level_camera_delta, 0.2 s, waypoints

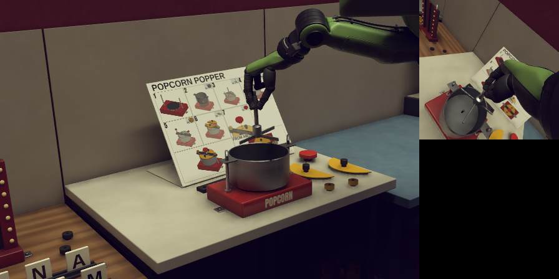R 100 288 1264, -12 99 8, -83 -15 54, 0, tips 14 41 123, 25 54 125, 5 47 123, -10 43 56. Base. Camera 528, -1 28 96, 100 5 0

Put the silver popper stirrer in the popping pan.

R500507494498503497501t502510497i498492497m500498499r500500500 B500500500
